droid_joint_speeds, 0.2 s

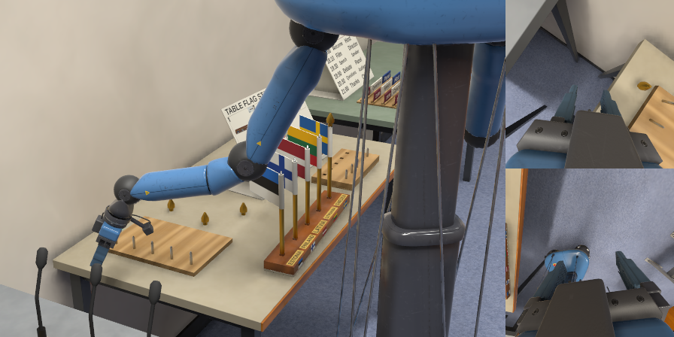R joints 20 21 95 0 -115 -20, 518 -373 1033, 0 0 -100, 0 -100 0, 94. L joints 76 19 60 -2 -54 5, 211 752 853, 8 42 -91, 98 -18 0, 46. Torso joints 817. Base. Camera -1550 545 1865, 91 -11 -40, -12 -99 -1

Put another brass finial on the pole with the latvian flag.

[0.01, 0.00, 0.01, 0.00, 0.00, -0.01, 0.00, 0.00, -0.01, 0.02, -0.01, -0.01, 0.03, 0.52, 0.000, 0.151, 0.023, 0.00]
